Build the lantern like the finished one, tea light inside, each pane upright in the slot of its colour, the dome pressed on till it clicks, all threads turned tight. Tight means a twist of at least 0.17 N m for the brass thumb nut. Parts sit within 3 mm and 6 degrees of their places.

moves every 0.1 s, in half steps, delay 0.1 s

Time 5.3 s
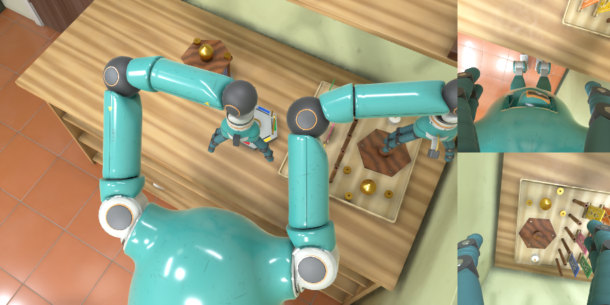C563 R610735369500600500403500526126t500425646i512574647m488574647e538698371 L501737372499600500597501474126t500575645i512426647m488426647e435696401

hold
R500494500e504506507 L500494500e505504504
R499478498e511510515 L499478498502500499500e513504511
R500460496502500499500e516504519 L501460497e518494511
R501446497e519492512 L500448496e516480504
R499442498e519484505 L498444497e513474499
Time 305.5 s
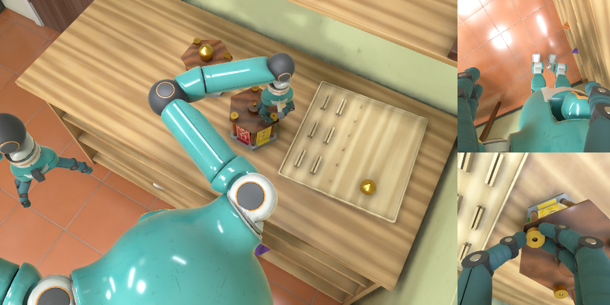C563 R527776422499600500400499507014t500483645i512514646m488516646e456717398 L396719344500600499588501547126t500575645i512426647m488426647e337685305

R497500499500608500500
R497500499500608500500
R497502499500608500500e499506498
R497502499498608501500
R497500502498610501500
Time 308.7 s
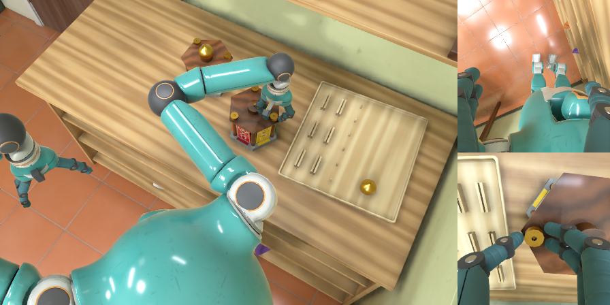C563 R527775422499600500402499521026t500478646i512521646m488522647e456716398 L396719344500600499588501547126t500575645i512426647m488426647e337686305

R500500500500380500500
R498500501500382500500e501484497
R499500503500380500500
R499500503500380500500
R498500501501380502500
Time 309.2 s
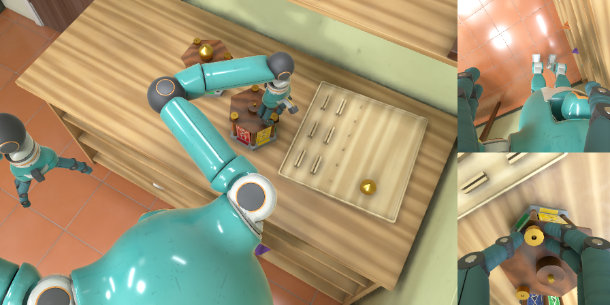C563 R527775422499600499438499421026t500478646i512521646m488522647e457712398 L396719344500600499588501547126t500575645i512426647m488426647e337686305

R497500499503380501500e501478495
R499500498502380499500
R500500500500380500500
R498502501500380500500e503480498
R498500501500382500500
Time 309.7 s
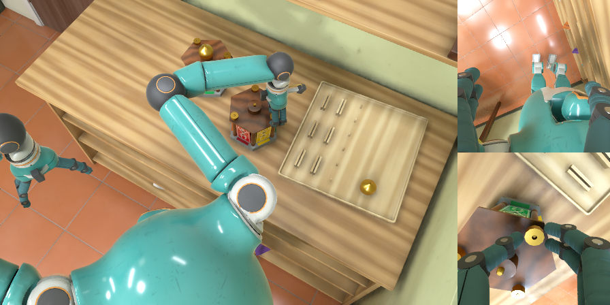C563 R527776422499600499544500410026t500478646i512521646m488522647e457707397 L396719344500600499588501547126t500575645i512426647m488426647e337685305

R499500498500380500500
R499500498500380500500
R499500498503388501500e504476495
R499500498501430502500
R500500500500474500500
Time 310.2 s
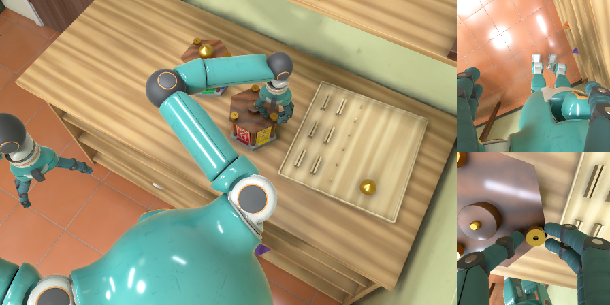C563 R526776422499600500600501493026t500478646i512521646m488522647e458702396 L396719344500600499588501547126t500575645i512426647m488426647e337685305

hold
R500500500
Rt500504500i500497500m500495500
Rt500505500i500496500m500494500
Rt500505500i500496500m500494500
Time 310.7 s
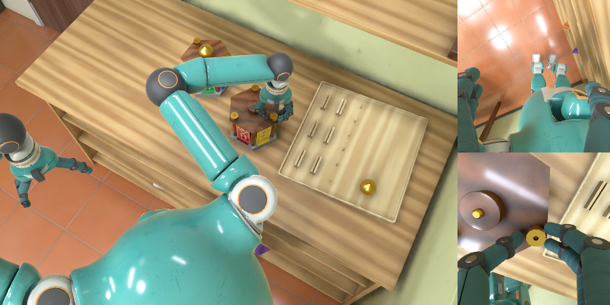C563 R526776422499600500600501498021t500481646i512519646m488519647e458702396 L396719344500600499588501547126t500575645i512426647m488426647e337685305

Rt500504500i500496500m500496500
Rt500502499i500499500m500498499
Rt500506498i500497499m500495498
Rt500509496i500494498m500492497
Rt500511496i500492497m500491497
R500500500500508500500i500492497m500490497
R501500502500546500500
R501500502500586500500m500491497
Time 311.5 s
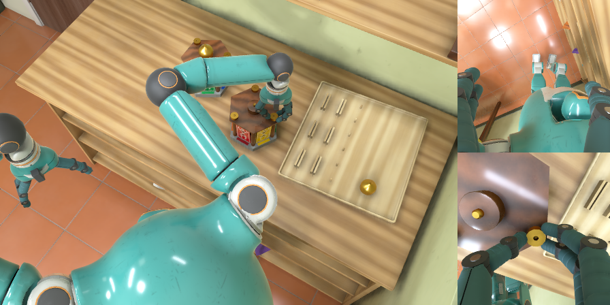C563 R527776422499600500599501483015t500484645i512517646m488516647e458703396 L396719344500600499588501547126t500575645i512426647m488426647e337685305

R501500502500606500500
R501500502500612500500
R501500502498612501500
R500500500498610501500e499512503
R502500499500610500500
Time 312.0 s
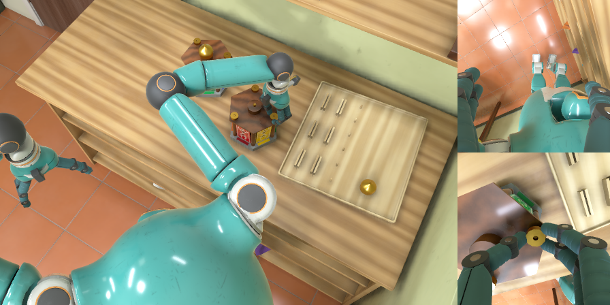C563 R527776422499600500547500412015t500484645i512517646m488516647e457708397 L396719344500600499588501547126t500575645i512426647m488426647e337685305

R502500499499612498500
R502500499497612499500
R501500497500610500500
R501500497500610500500
R499500498500610500500e498508501
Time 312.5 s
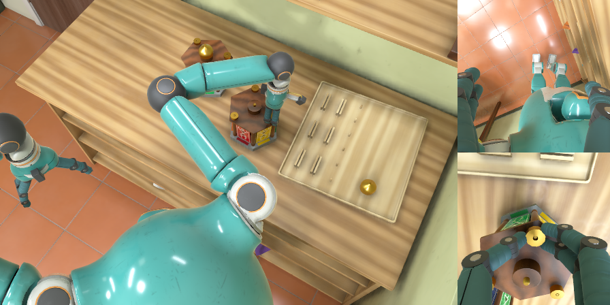C563 R527776422499600500449500414015t500483645i512517646m488515647e457713398 L396719344500600499588501547126t500575645i512426647m488426647e337685305

R499500498500612500500
R499500498498612501500
R498500497498612501500
R498500497500612500500
R496500498500610500500e499508498
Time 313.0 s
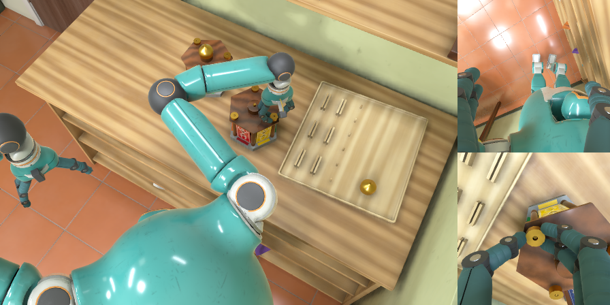C563 R528776422500600500401500511015t500483645i512517646m488515647e456717398 L396719344500600499588501547126t500575645i512426647m488426647e337686305

R496500498498612501500
R497500499498610501500
R497502499500610500500
R497500499500610500500
R497500499500612500500e497506499
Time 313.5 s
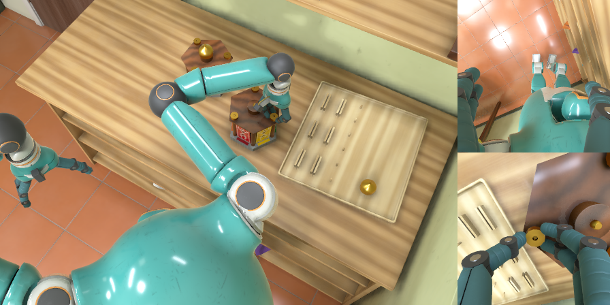C563 R527776421499600500458500591015t500483645i512516646m488515647e456720399 L396719344500600499588501547126t500575645i512426647m488426647e337685305

R496502500500612500500
R497500502500610500500
R497500502500610500500
R498502501500610500500
R498502501500610500500e500504500
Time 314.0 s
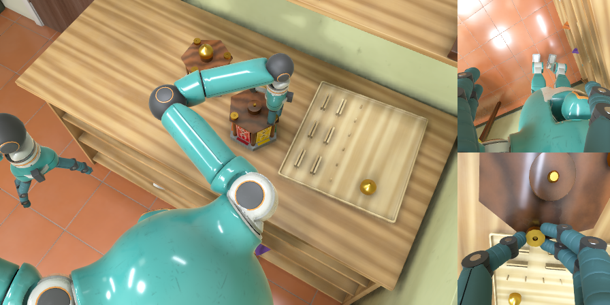C563 R527776421500600500548500588015t500483645i512516646m488515647e456722398 L396719344500600499588501547126t500575645i512426647m488426647e337685305

R498500501500604500500
R498500501500566500500
R498502501500526500500
hold
hold
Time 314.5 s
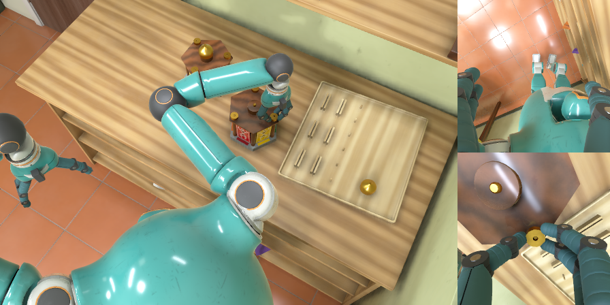C563 R527776421500600500590500545015t500484645i512517646m488515647e456723398 L396719344500600499588501547126t500575645i512426647m488426647e337685305

Rt500508497i500495499m500494498
R500500500t500503499i500498499m500498499
Rt500499500i500501500m500501500
R501500502t500498500i500502500m500502500
Rt500496500i500503500m500503500
R500500500
Ri500501500
Rm500502500
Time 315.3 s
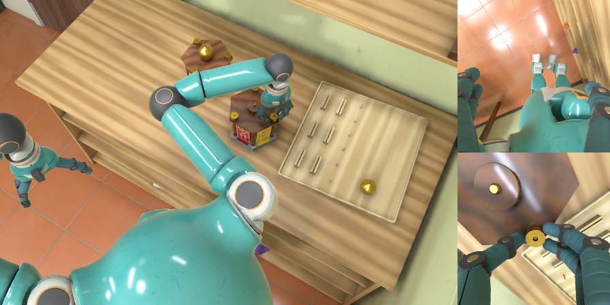C563 R527776422499600500589501545023t500479645i512520646m488520647e456723398 L396719344500600499588501547126t500575645i512426647m488426647e337685305

Rt500499500
hold
R500500500500492500500
R500498500500450500500
R502498499500406500500i500500501
R502498499500386500500e502486499
R502500499500382500500
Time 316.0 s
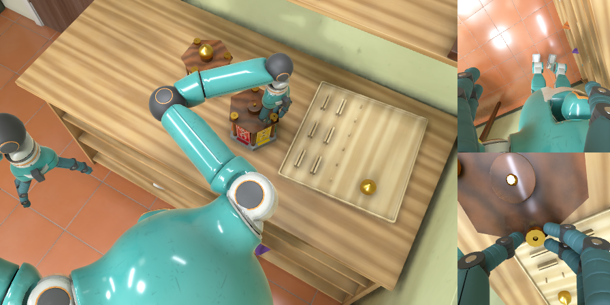C563 R527776421500600500550500587025t500479645i512520647m488521647e456721398 L396719344500600499588501547126t500575645i512426647m488426647e337685305

R500500500500380500500
R502502499500380500500e501488502
R501500502501380502500
R501498502501380502500
R503498501502380499500
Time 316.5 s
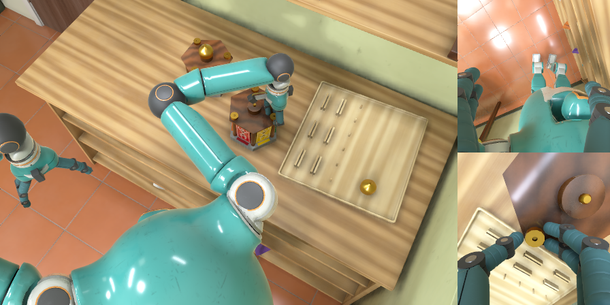C563 R527776422499600500454500589025t500479645i512520647m488521647e456718399 L396719344500600499588501547126t500575645i512426647m488426647e337686305

R502500499502380499500e501486497
R500500500500380500500
R499500503500380500500
R501502502500380500500e503486501
R501500502500380500500
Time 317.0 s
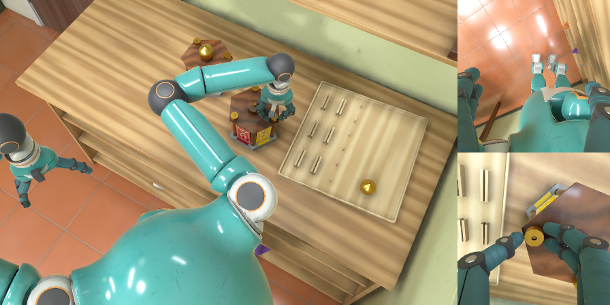C563 R527776422499600500401499486025t500479645i512520647m488521647e457715398 L396719344500600499588501547126t500575645i512426647m488426647e337685305

R498500501500380500500
R499498503502380499500e500480496
R499500503502382499500
R498500501500382500500
R497500499500380500500
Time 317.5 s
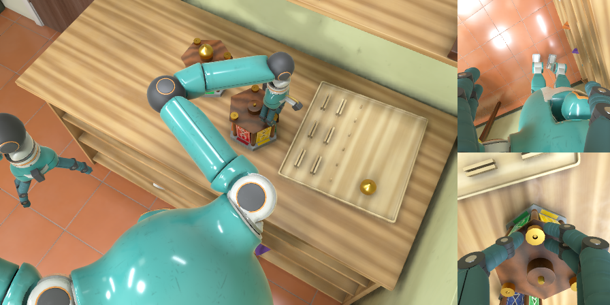C563 R527776422499600500468500405025t500479645i512520647m488521647e457711398 L396719344500600499588501547126t500575645i512426647m488426647e337685305

R498500501500380500500e502478496
R500500500500380500500
R499500498501380502500
R499500498500380500500
R497500499500380500500e504476495
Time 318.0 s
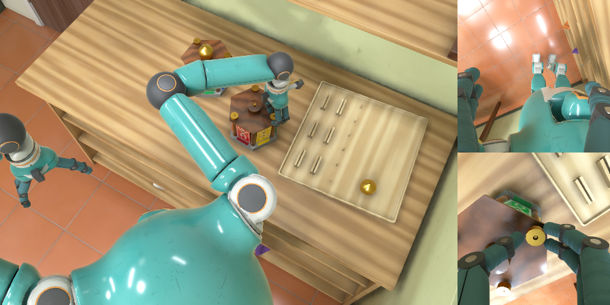C563 R527776422499600500571500430025t500479645i512520647m488521647e458706397 L396719344500600499588501547126t500575645i512426647m488426647e337685305

R499500498500380500500
R499500498501390502500
R500502500501430502500
R500500500500474500500
hold
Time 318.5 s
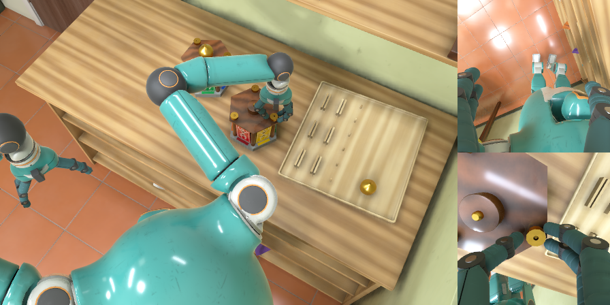C563 R527776422499600500600501498025t500479645i512520647m488521647e459701396 L396719344500600499588501547126t500575645i512426647m488426647e337685305

R500500500
Rt500504500i500495500m500495500
Rt500505500i500494500m500494500
Rt500505500
Rt500502499i500498499m500498499
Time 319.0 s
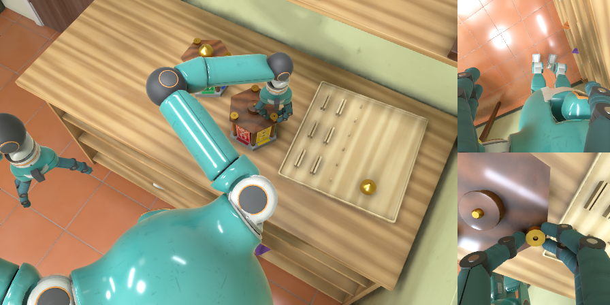C563 R527776422499600499600501499017t500483645i512516647m488517647e459701396 L396719344500600499588501547126t500575645i512426647m488426647e337685305

Rt500504498i500496498m500496498
Rt500507497i500494497m500494497
R500500500500506500500t500508497i500493497m500493497
R500498500500546500500t500509497i500493498m500493498
R501498502500588500500i500493498
R501500502500606500500
R501500502500610500500m500493498
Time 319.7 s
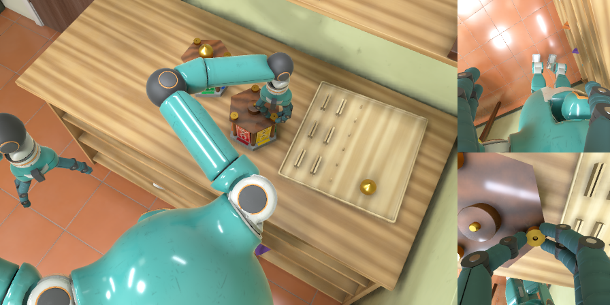C563 R527776422499600499590501457014t500484645i512515646m488515646e458705397 L396719344500600499588501547126t500575645i512426647m488426647e337685305

R500500500499610498500t500509497
R500500500499610498500i500492497e496514500
R500500500500612500500
R502500499500612500500
R502500499500610500500
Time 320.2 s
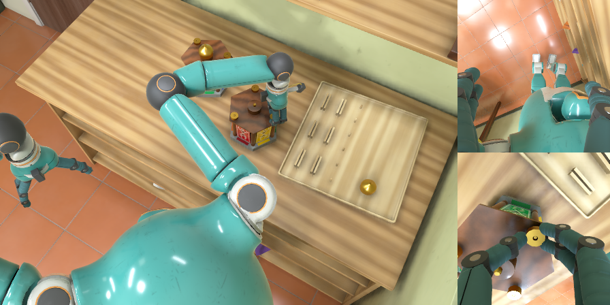C563 R527776422499600500499500400014t500484645i512515646m488515646e457709398 L396719344500600499588501547126t500575645i512426647m488426647e337685305

R500500500500612500500
R500500500498610501500
R500500500498610501500
R499500498500612500500e498508501
R499500498499612498500
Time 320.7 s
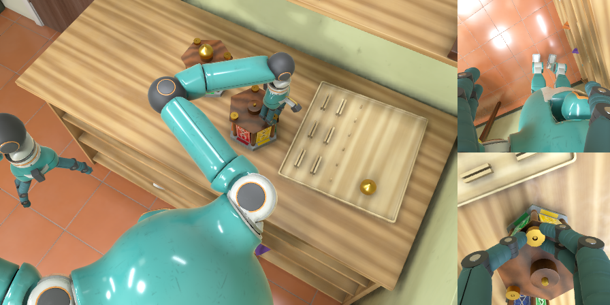C563 R527776422499600500419499441014t500484645i512515646m488515646e457714398 L396719344500600499588501547126t500575645i512426647m488426647e337686305

R499500498500610500500
R499500498500610500500
R499500498498612501500
R499500498498612501500e500508500
R497500499500612500500
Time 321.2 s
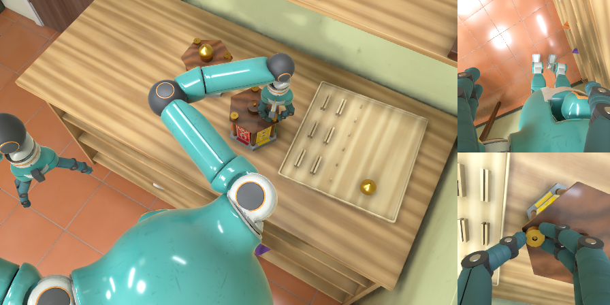C563 R527776422499600500413499550014t500483645i512514646m488515646e456717399 L396719344500600499588501547126t500575645i512426647m488426647e337685305

R497500499500610500500
R497500499500612500500t500510496i500494498m500494498
R497500499498612501500
R497500499498610501500e498504501
R498500501500610500500
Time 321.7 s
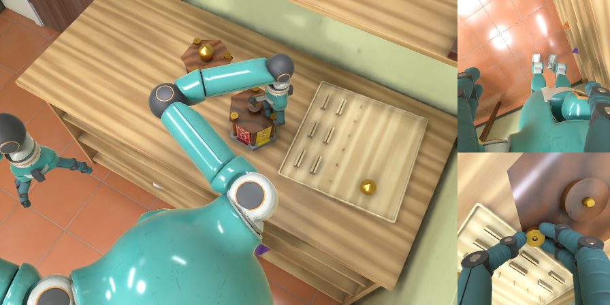C563 R527776421499600500488500599014t500484645i512515646m488515646e456720399 L396719344500600499588501547126t500575645i512426647m488426647e337685305

R498500501500610500500
R498500501500612500500
R498500501499612498500
R498500501499604498500e499504498
R498500501500564500500
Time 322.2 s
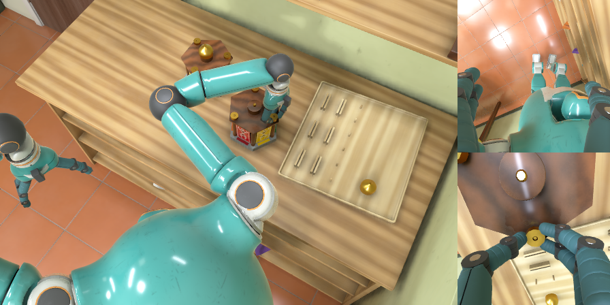C563 R527776422500600500584500555014t500484645i512515646m488515646e456723398 L396719344500600499588501547126t500575645i512426647m488426647e337686305

R500500500501524502500
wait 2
Rt500505498i500496499m500497499
Rt500499500i500499500m500499500
Rt500498500i500502500m500502500
Rt500497500i500503500m500503500
Rt500497500i500504500m500504500
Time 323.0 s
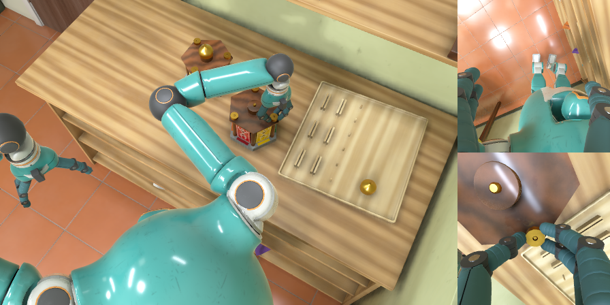C563 R527776422499600500589501546019t500481645i512517647m488518646e456722399 L396719344500600499588501547126t500575645i512426647m488426647e337686305

hold
Rt500499500
Rt500499500i500502500
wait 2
R500500500500474500500
R500498500500426500500
R500498500500394500500
